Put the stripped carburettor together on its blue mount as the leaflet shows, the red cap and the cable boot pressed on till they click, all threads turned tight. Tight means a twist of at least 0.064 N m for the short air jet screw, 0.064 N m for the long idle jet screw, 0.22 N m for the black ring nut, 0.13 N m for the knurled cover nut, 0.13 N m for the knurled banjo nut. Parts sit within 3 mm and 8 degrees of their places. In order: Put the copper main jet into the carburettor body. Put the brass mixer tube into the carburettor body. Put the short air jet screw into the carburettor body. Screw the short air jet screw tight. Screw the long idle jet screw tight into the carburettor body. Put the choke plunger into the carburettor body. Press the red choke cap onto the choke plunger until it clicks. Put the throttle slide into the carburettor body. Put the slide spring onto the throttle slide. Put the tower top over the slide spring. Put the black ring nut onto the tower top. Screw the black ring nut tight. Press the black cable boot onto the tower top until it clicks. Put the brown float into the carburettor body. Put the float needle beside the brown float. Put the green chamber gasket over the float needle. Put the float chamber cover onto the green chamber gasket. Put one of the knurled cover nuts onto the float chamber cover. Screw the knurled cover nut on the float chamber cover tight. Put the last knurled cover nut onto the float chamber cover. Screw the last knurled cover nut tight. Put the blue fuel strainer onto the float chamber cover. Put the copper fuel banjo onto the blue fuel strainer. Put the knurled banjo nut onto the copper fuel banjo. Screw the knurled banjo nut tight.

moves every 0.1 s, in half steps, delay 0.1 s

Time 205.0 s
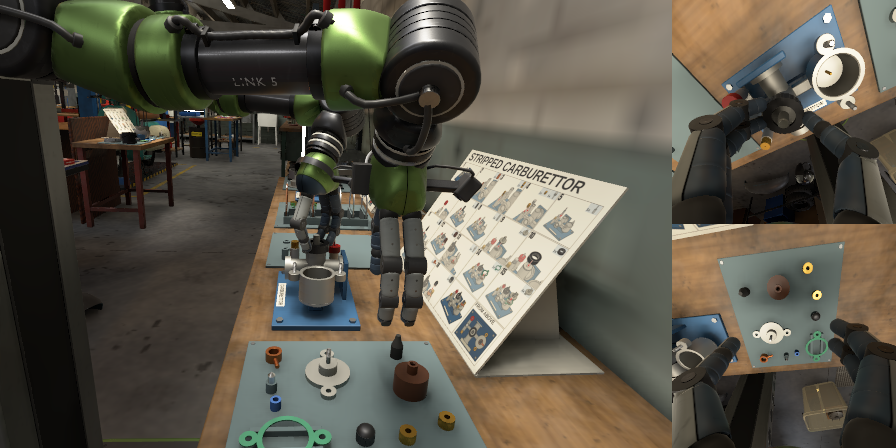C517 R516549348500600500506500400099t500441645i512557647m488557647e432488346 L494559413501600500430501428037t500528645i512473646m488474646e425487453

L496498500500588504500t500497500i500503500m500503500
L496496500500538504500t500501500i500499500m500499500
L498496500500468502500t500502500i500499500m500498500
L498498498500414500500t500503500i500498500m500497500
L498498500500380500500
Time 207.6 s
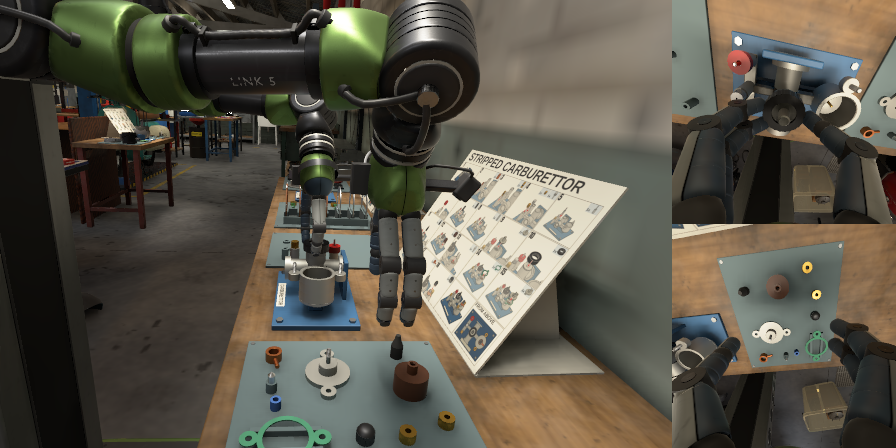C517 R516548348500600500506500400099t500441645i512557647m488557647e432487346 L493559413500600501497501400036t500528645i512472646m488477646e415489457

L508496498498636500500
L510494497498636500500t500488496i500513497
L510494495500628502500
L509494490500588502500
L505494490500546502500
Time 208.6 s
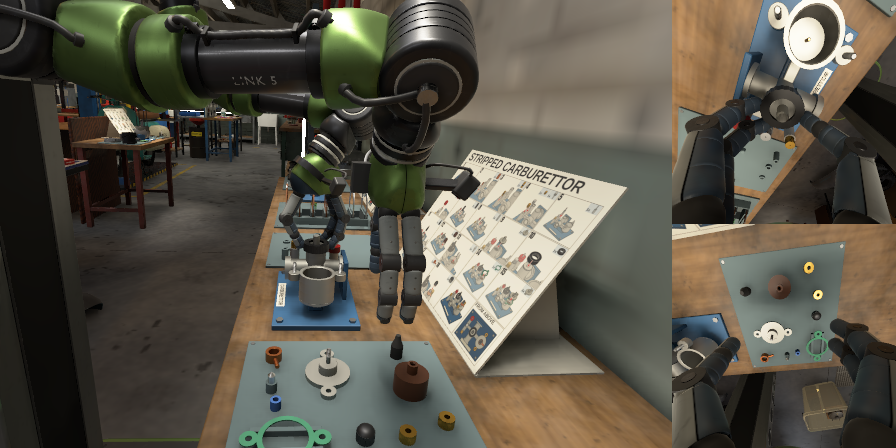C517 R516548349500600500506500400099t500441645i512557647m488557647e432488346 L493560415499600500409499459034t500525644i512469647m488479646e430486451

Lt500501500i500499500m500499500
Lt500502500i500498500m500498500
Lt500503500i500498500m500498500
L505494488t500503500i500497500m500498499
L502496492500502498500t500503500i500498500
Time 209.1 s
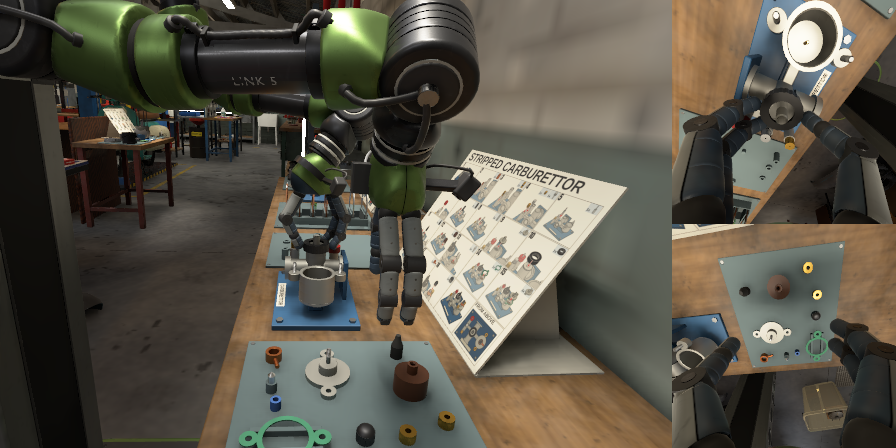C517 R516548348500600500506500400099t500441645i512557647m488557647e432487346 L494559413499600500408499460042t500529645i512466647m488473647e431486450

Li500501500
L498498500500494498500t500501500m500503499
L498496500500464500500t500499500m500504499
L498496500500430500500t500499500m500505499
L498498500502406500500
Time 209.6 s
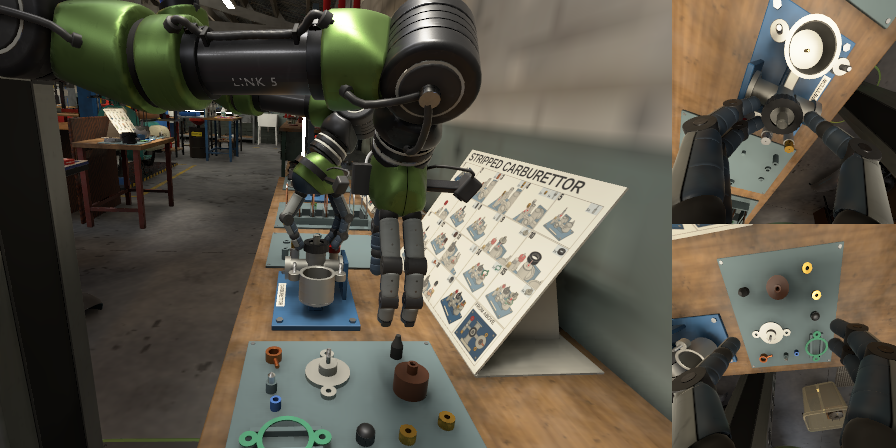C517 R516549348500600500506500400099t500441645i512557647m488557647e432488346 L494559412500600500414500449044t500530645i512467647m488471646e429487452

L496498502500398500500m500505499
L496498500500396500500m500506499
L496498500500402500500t500497501i500505499m500501500
L498500500500432500500i500506499m500499500
Lt500501501i500506500
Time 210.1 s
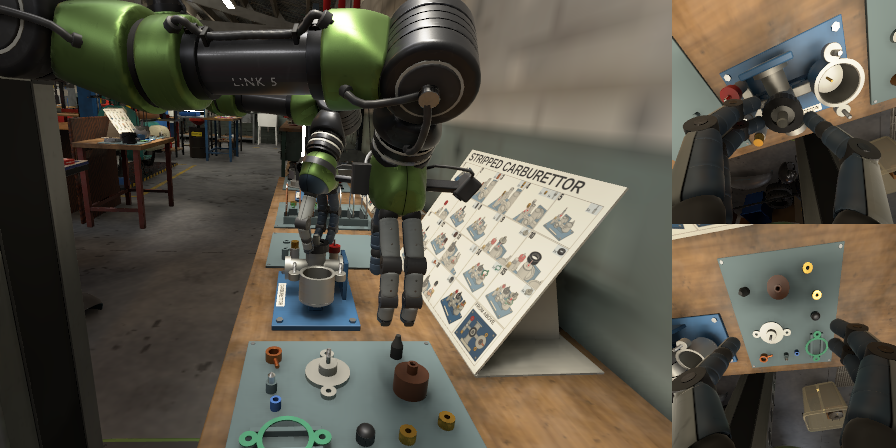C517 R516548348500600500506500400099t500441645i512557647m488557647e432488346 L494559413499600501473500404042t500529645i512469647m488472646e417489456

L500500500498490498500i500505500
Lt500495499i500503500m500503500
L498500502t500487496i500508497m500509498
Lt500480494i500514496m500514497
Lt500481494i500515496m500515497
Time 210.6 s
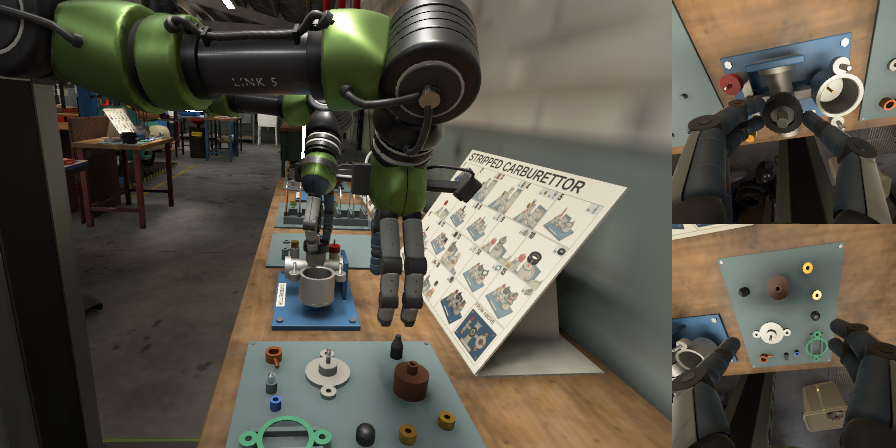C517 R516549348500600500506500400099t500441645i512557647m488557647e432488346 L494559412500600500482500402037t500527645i512473646m488473646e416489457

Lt500481494m500515496
L498500502i500515496
L498502500500506500500
L498502502500536500500
L498502502500570500500
L498500502500592500500
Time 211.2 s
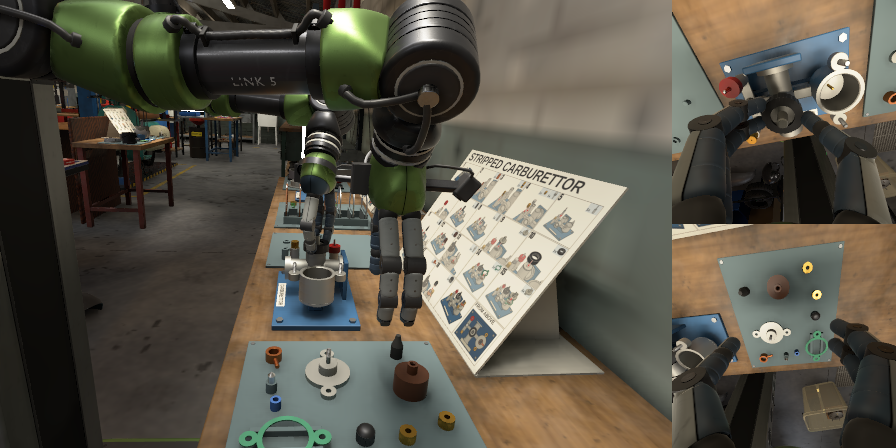C517 R516548348500600500506500400099t500441645i512557647m488557647e432487346 L494559413500600500464500407037t500527645i512473646m488473646e419488455

L498500502500602500500
L500500500500604500500i500517496m500512497
L502500498500600500500m500509498
L506500492498570502500t500482494i500517496m500509498
hold
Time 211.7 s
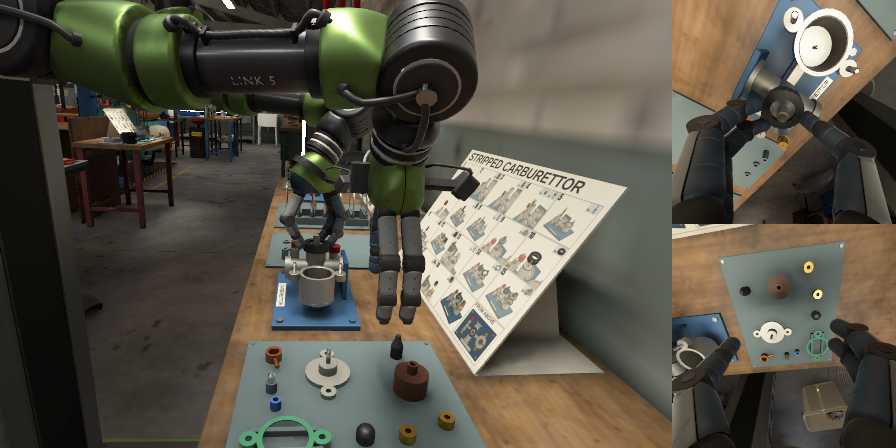C517 R516548349500600500506500400099t500441645i512557647m488557647e432487346 L493559415500600501412500453033t500525644i512470647m488480644e429486451

L507498486498514500500
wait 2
Lt500487496i500513497m500504499
L507496484t500496499i500505499m500502500
Lt500501500i500499500m500499500
Lt500502500i500498500m500498500
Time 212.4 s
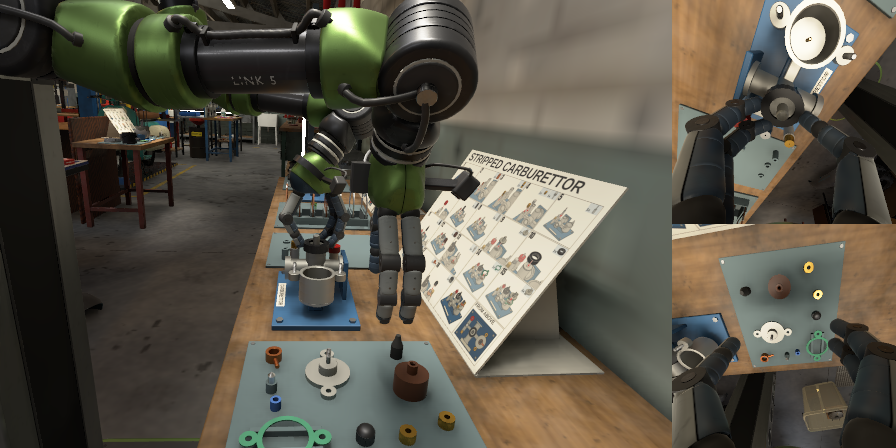C517 R516548349500600500506500400099t500441645i512557647m488557647e432487346 L493559415499600501409500458034t500525644i512469647m488480645e430486451

Lt500503500i500497500m500497500
Lt500503500i500496500m500497500
Lt500506501i500497500m500492501
Lt500507501i500500499m500491501
Rt500504500i500496500m500496500 L498496500500500498500t500505501i500501500m500491501
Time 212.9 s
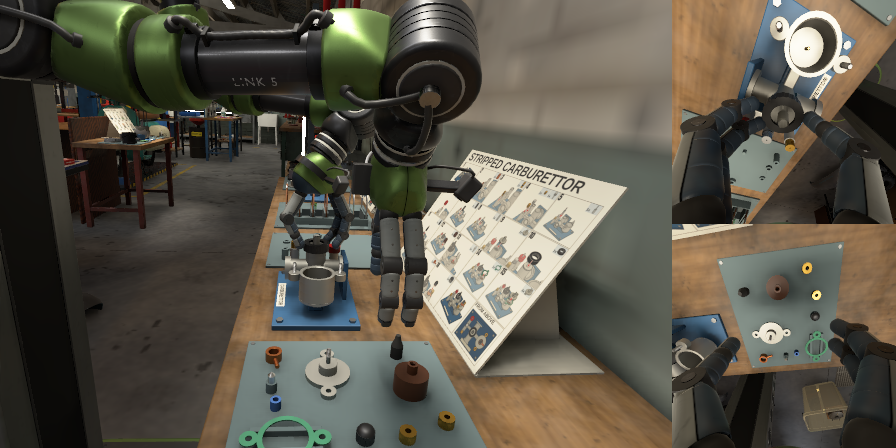C517 R516549348500600500506500400099t500441645i512557647m488557647e432488346 L494559413500600500409500459047t500532645i512465647m488470646e431486450

R500500506t500512500i500488500m500488500 L495488512502496496500t500502500m500496501
R503504512t500512500i500488500m500488500 L495480528504492492500m500500501
R511510519t500512500i500488500m500488500 L491474560507482486500m500502500
R515514523t500512500i500488500m500488500 L487470591509472484500t500496500i500504500m500504500
R517516527t500512500i500488500m500488500 L484472621509464482500t500495500i500505500m500505500
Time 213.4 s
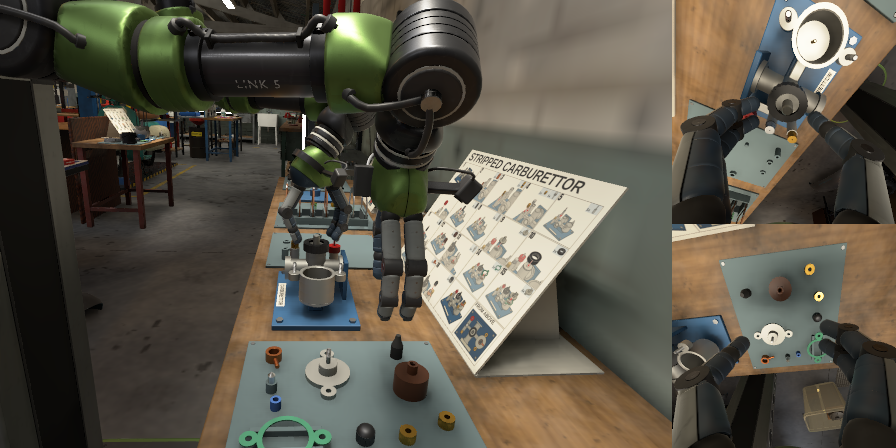C517 R517550350500600500506500400071t500456645i512544647m488544647e433487346 L493555419505600503412506452052t500535645i512466647m488466647e422488455

R517516529t500512500i500488500m500488500 L481474635511460485500t500495500i500505500m500505500
R517516529t500512500i500488500m500488500 L481478641511458487500i500503499m500503499
R519516529500498500500t500512500i500488500m500488500 L483480641511458491500t500489497i500509498m500509498
R519516527t500503499i500498499m500498499 L483484633510462493500t500497499i500503499m500503499
R517518527t500512497i500490498m500490498 L486488621508468494500t500502501i500499501m500500501
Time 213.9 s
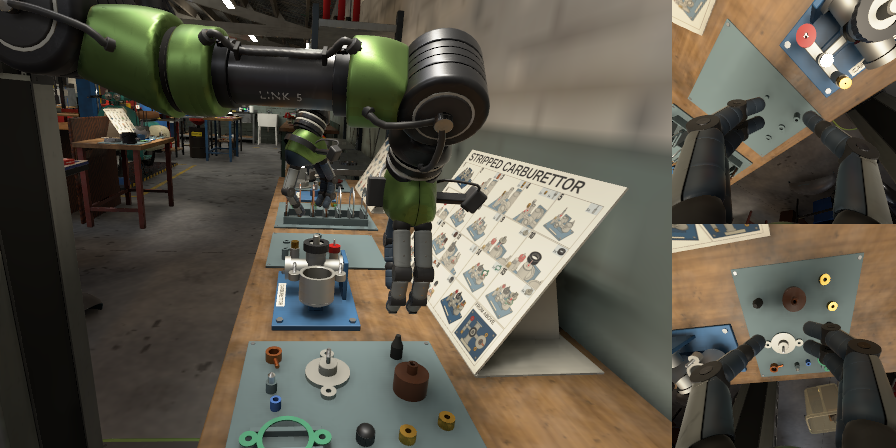C517 R522554357500600500507500400035t500474646i512526647m488526647e438486347 L489550450513598513433519428034t500525644i512474646m488474646e407489459

R517518525t500502500i500498500m500498500 L489492596508478494500t500505502i500497501m500497501
R517518527t500511497i500491498m500491498 L492498570506488496500
R517516527t500499501i500499501m500499501 L496500538
R517516527t500505499i500495499m500495499
R515520525t500513495i500490497m500490497 L498500504
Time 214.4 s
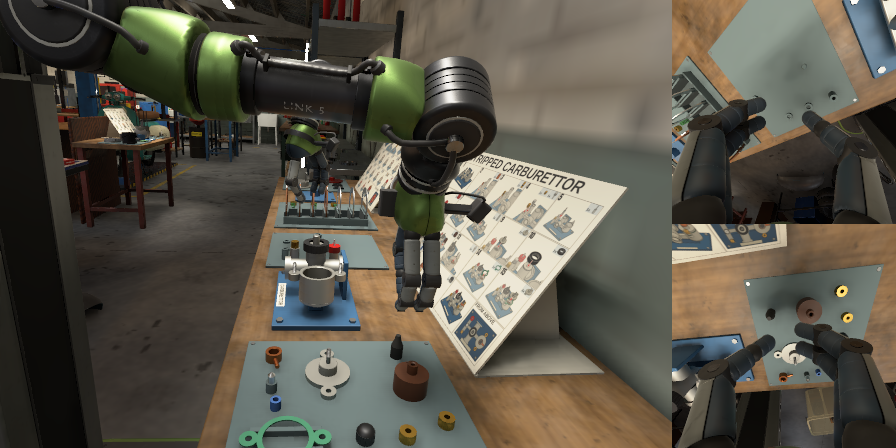C517 R526558363500600500507500400021t500481644i512520646m488520646e443485348 L487549468514597519443523421040t500529646i512472646m488472646e404489458

R511522523t500497502i500501501m500501501
R507524518
R499528516
R493528510t500496501
R490528505
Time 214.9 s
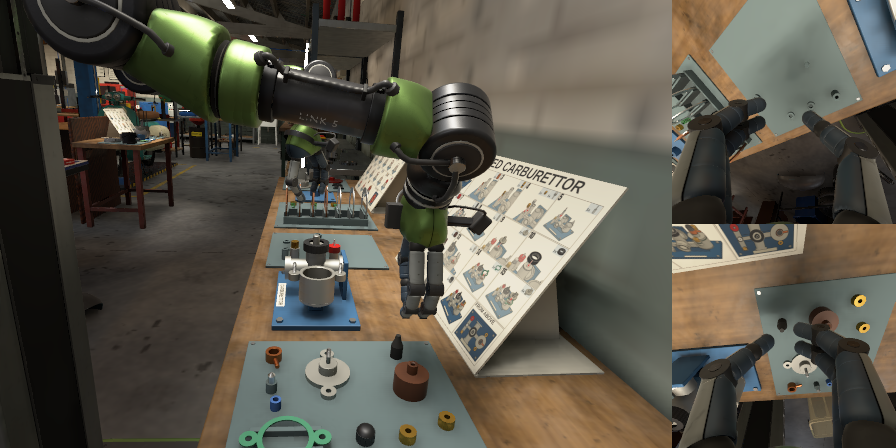C517 R528564367500600500507500400023t500479646i512520647m488520647e446484349 L488549468514597519443524421040t500529646i512472646m488472646e404489458

R488528501
R486528501
R488522499
R490516499
R494508500
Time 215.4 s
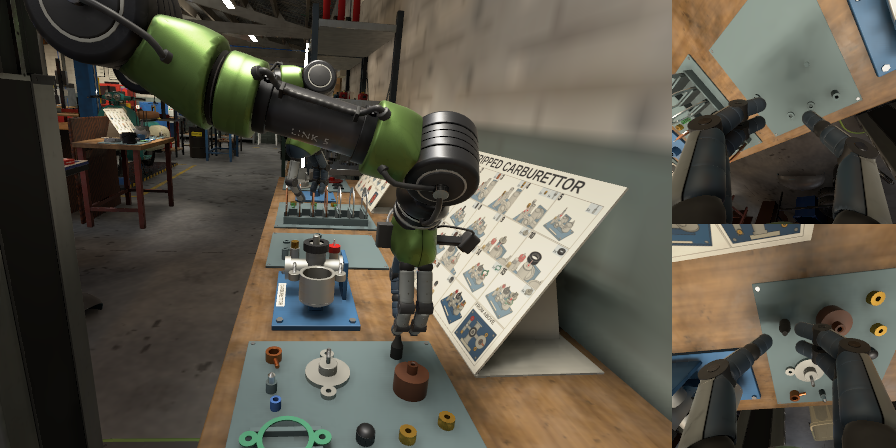C517 R526570368500600500507500400024t500478646i512520647m488520647e446484349 L487549468514597519443524421040t500529646i512472646m488472646e404489458

hold
hold
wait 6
R498514502
R496530504
R498538504
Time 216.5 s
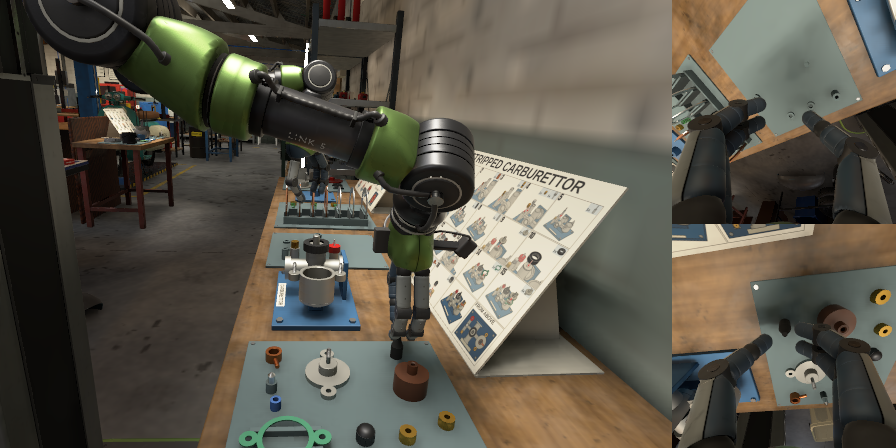C517 R525573368500600500507500400025t500478646i512520647m488520647e447484349 L487549468514597519443524421040t500529646i512472646m488472646e404489458

R498534502
R498526502
R498516500
hold
hold
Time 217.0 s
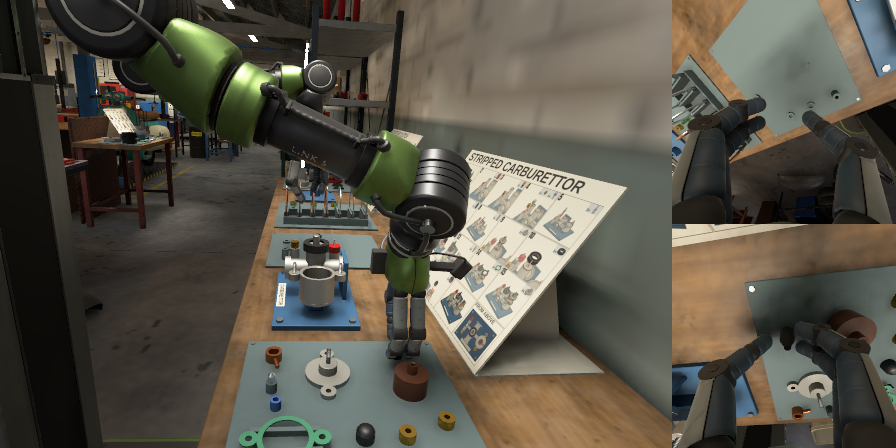C517 R525579368500600500507500400025t500478646i512520647m488520647e450482349 L488549468514597519443524421040t500529646i512472646m488472646e404489458

hold
Rt500506500i500495500m500495500
hold
Rt500506500i500495500m500495500
Rt500506500i500495500m500495500
Rt500506500i500495500m500495500
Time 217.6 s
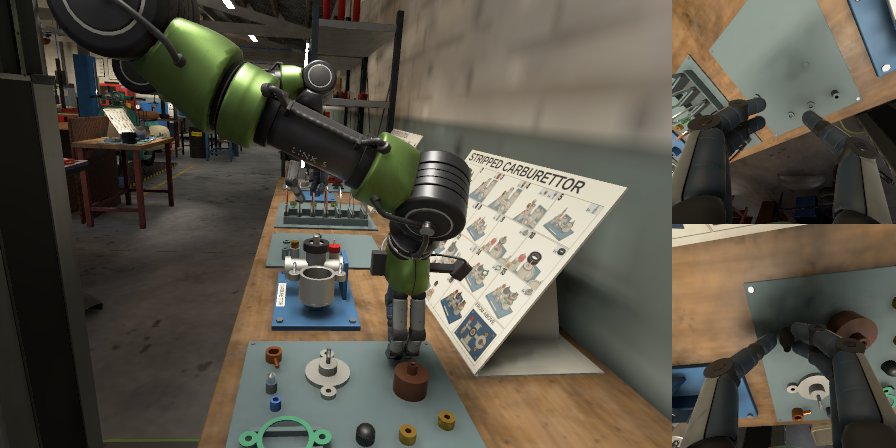C517 R525579368500600500507500400013t500485646i512515647m488515647e450482349 L487549468514597519443524421040t500529646i512472646m488472646e404489458

Rt500506500i500495500m500495500
Rt500502499i500499499m500499499
Rt500509496i500493497m500493497
R498500500t500517491i500487494m500487494
Rt500521489i500483493m500483493
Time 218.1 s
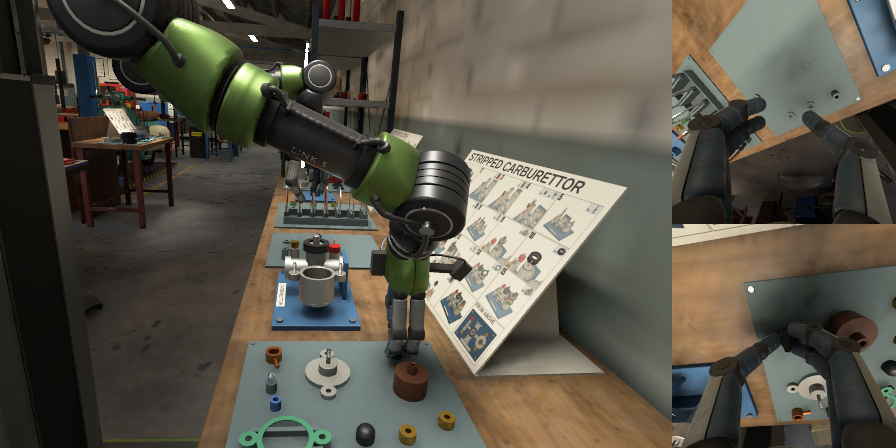C517 R525580368500600500507500400006t500489645i512512646m488512647e450482349 L487549468514597519443524421040t500529646i512472646m488472646e404489458

R498494500i500484493m500483493
R498486500t500518491i500484493
R498476500
R498468500
R498472500
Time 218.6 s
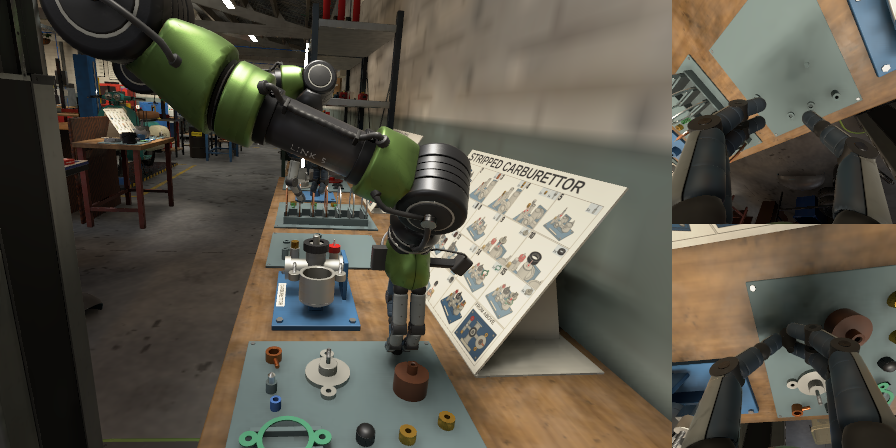C517 R525576368500600500507500400004t500490644i512512646m488512646e448483349 L488549468514597519443524421040t500529646i512472646m488472646e404489458

R498482500
R498492500500498500500
hold
hold
hold
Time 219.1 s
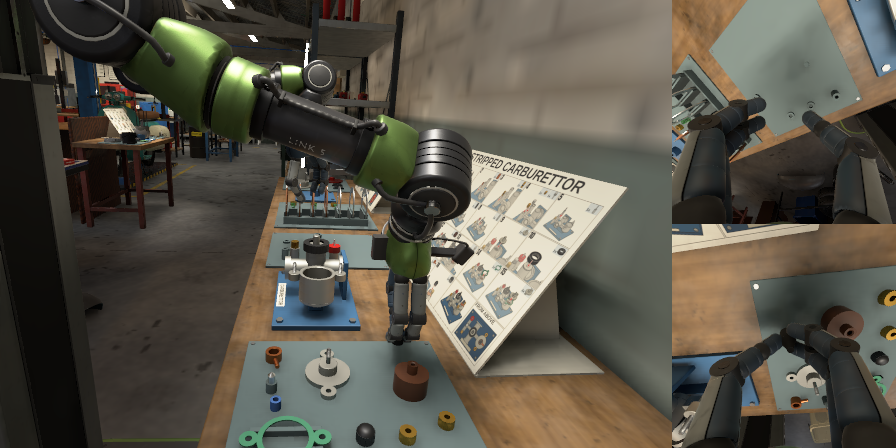C517 R525574368500600500508500400004t500490644i512512646m488512646e447484349 L488549468514597519443524421040t500529646i512472646m488472646e404489458

hold
R498480502
R494462508
R481442527498500500500
R465434550
R448434577496500500500
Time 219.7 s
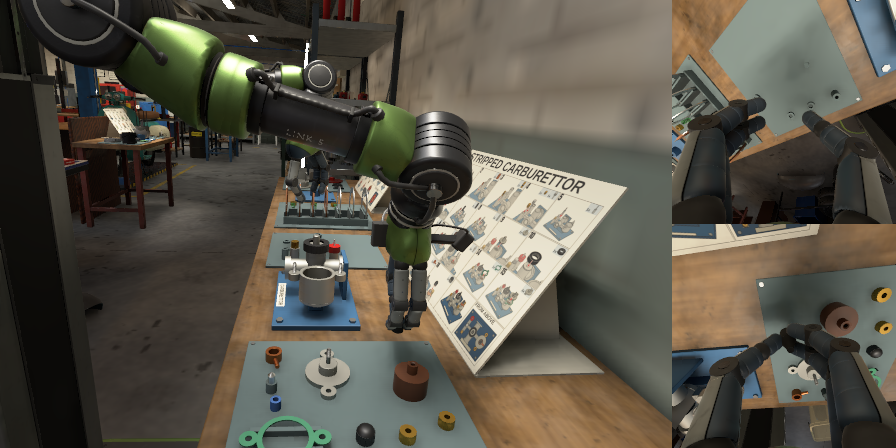C517 R523567371500600499508499400004t500490644i512512646m488512646e440486350 L488549468514597519443524421040t500529646i512472646m488472646e404489458

R435442597494500500500
R424450612494500502500
R420454616494500502500
R422456616
R424458612496500500500
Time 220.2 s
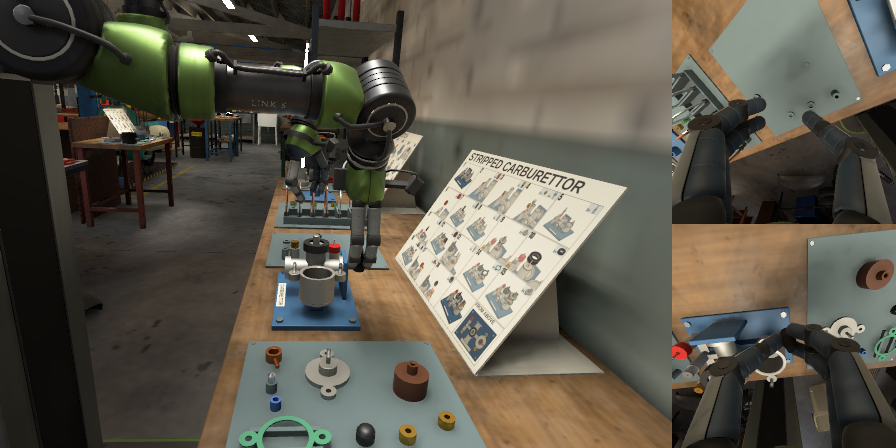C517 R508554394500600494508494400004t500491644i512511646m488512646e427488353 L487549468514597519443524421040t500529646i512472646m488472646e404489458

R433466601496500500500t500517492m500483492
R442478585
R459496556498500502500
R476506529
R491508510
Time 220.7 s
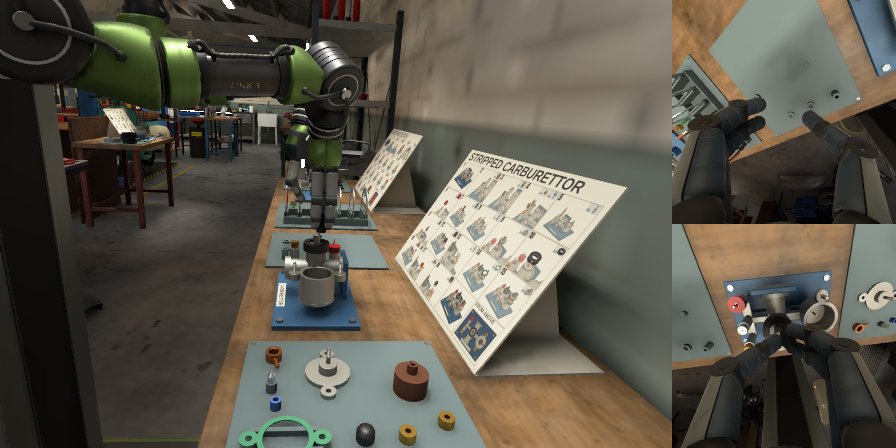C517 R495549413500600491508491401004t500490644i512511646m488512646e424488354 L487549468514597519443524421040t500529646i512472646m488472646e404489458

R498504502
hold
hold
hold
hold
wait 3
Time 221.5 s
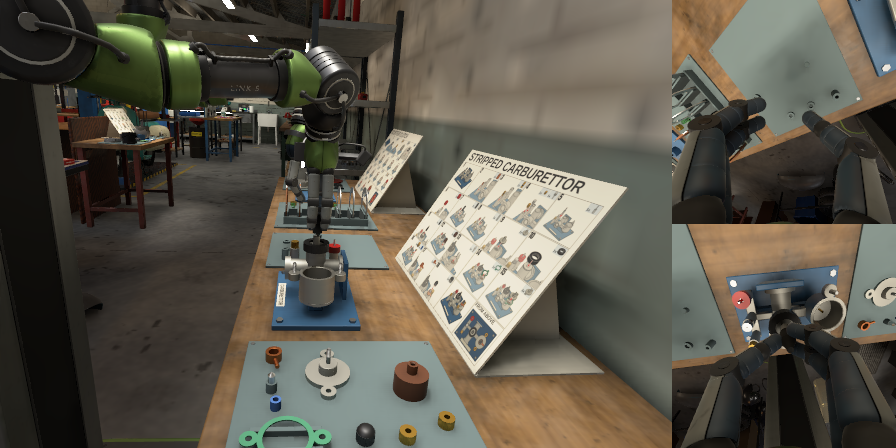C517 R494550414499600491508491401004t500490644i512511646m488512646e424488354 L487549468514597519443524421040t500529646i512472646m488472646e404489458

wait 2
R498502500
R496504500
R496508500
R498510500
R498508500
Rt500516492i500483492
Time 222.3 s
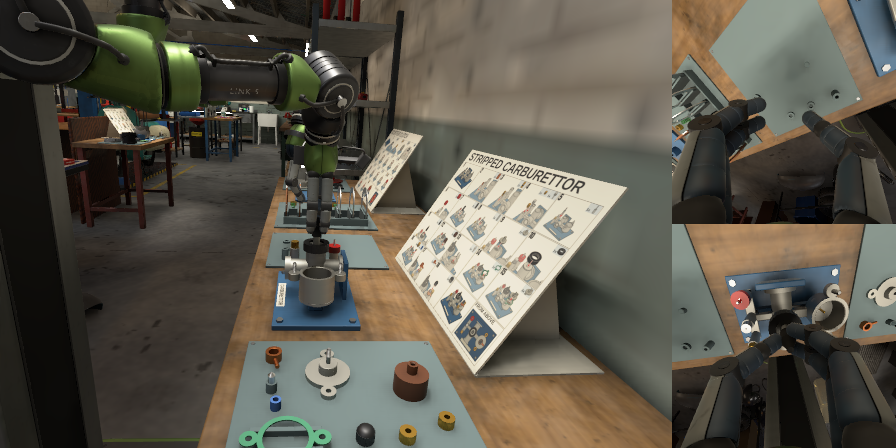C517 R494552414499600491508491401004t500490644i512511646m488511646e424488354 L487549468514597519443524421040t500529646i512472646m488472646e404489458

hold
hold
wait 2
R500500500
hold
hold
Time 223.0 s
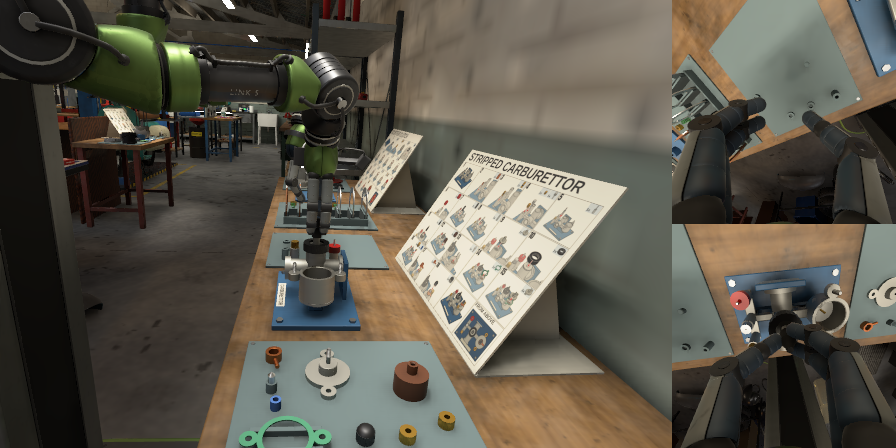C517 R494552414499600491508491401004t500490644i512511646m488511646e424488354 L487549468514597519443524421040t500529646i512472646m488472646e404489458

hold
R500506500502500498500
R500512500506500498500
R498516498508500498500
R500518498508502500500
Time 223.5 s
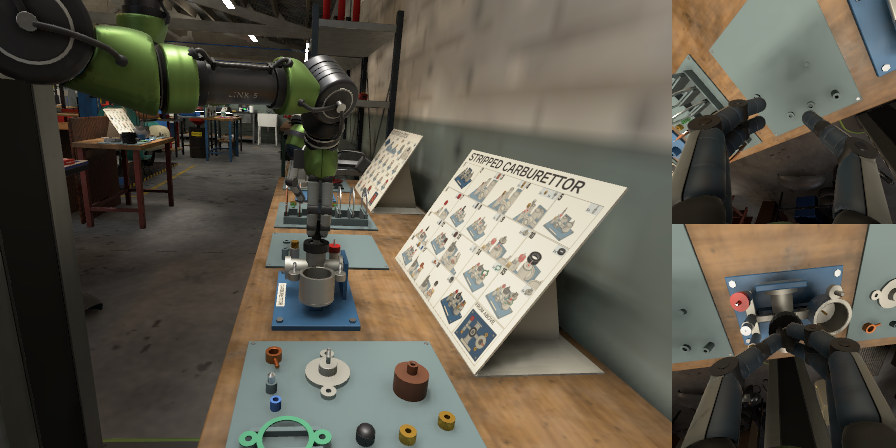C517 R494554414500600494508494401004t500490644i512511646m488511646e423488354 L487549468514597519443524421040t500529646i512472646m488472646e404489458

R500518500506500500500
R500518500506500498500
R500518500508500498500
R500524498
R500522500504500500500t500518491i500485494m500484494
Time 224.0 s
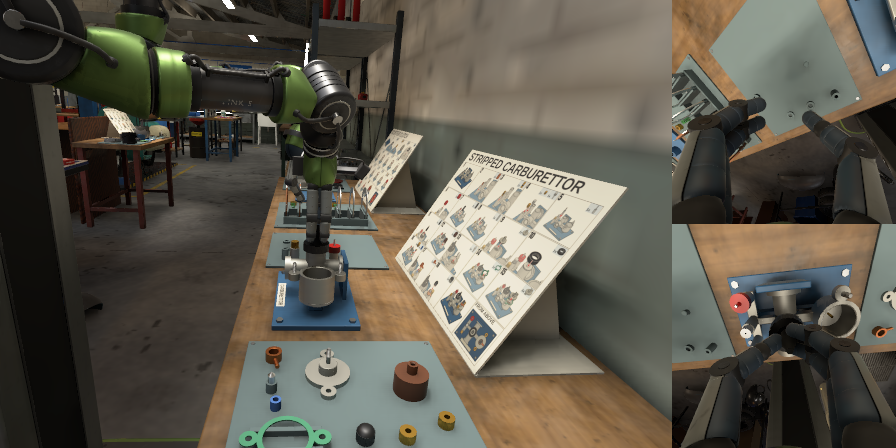C517 R494556414500600499507499400003t500491644i512511646m488512646e423488353 L487549468514597519443524421040t500529646i512472646m488472646e405489458

R500520500
R500508500
R500496500
R500492500
R500492500502500500500
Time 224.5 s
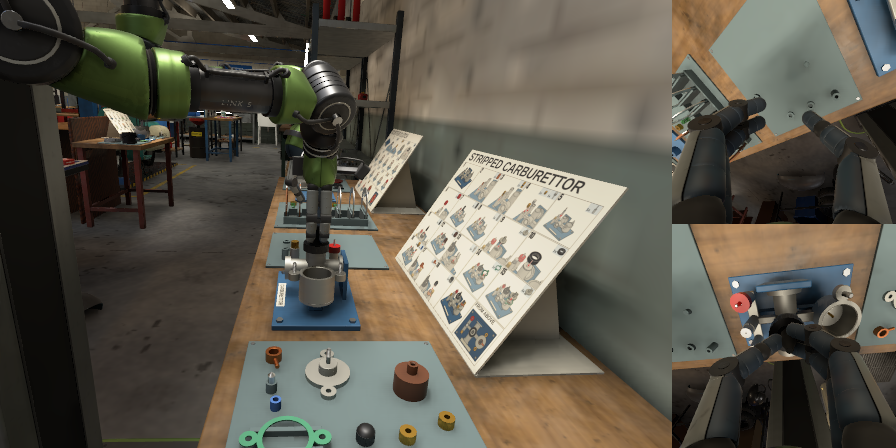C517 R494556414500600499508499400004t500491644i512511646m488512646e422489353 L488549468514597519443524421040t500529646i512472646m488472646e405489458

R500492500
hold
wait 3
R500496502t500514493i500488495m500488495
Rt500505498i500496499m500496499
Rt500499500i500501500m500501500
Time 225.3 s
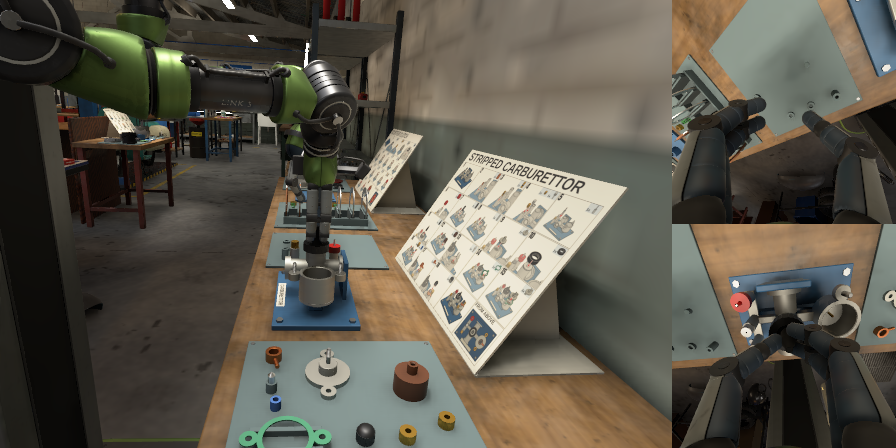C517 R494556414500600500508500400005t500490644i512512646m488512647e422489353 L487549468514597519443524421040t500529646i512472646m488472646e404489458

Rt500498500i500502500m500502500
R500498500t500497500i500503500m500502500
Rt500496499i500504499m500503499
Rt500495500i500505499m500503499
Rt500495501i500504500m500503499
